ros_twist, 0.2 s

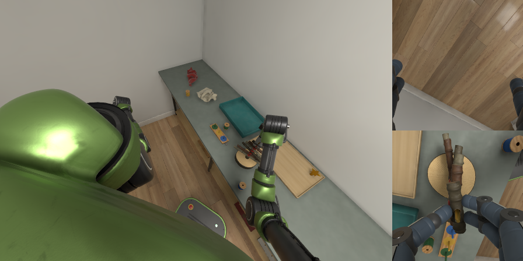R 576 -68 234, -7 2 -100, -98 19 7, 11, tips 0 -15 145, 12 13 147, -12 14 146. L 283 730 93, 0 0 -100, -100 0 0, 126, tips 0 75 145, 12 -74 147, -12 -74 147. Base. Camera 94 41 876, 48 30 -83, 53 -85 0

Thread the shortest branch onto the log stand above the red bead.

right_twist: {linear: {x: 0.000, y: 0.000, z: 0.000}, angular: {x: 0.00, y: 0.00, z: 0.00}}
right_gripper: {position: 0.015}
right_thumb: {thumb_x: 0.000, thumb_y: -0.015, thumb_z: 0.002}
right_index: {index_x: 0.000, index_y: 0.015, index_z: 0.002}
right_middle: {middle_x: 0.000, middle_y: 0.015, middle_z: 0.002}
left_twist: {linear: {x: 0.000, y: 0.000, z: 0.000}, angular: {x: 0.00, y: 0.00, z: 0.00}}
left_gripper: {position: 0.126}
left_thumb: {thumb_x: 0.000, thumb_y: 0.000, thumb_z: 0.000}
left_index: {index_x: 0.000, index_y: 0.000, index_z: 0.000}
left_middle: {middle_x: 0.000, middle_y: 0.000, middle_z: 0.000}
cmd_vel: {linear: {x: 0.000, y: 0.000}, angular: {z: 0.00}}
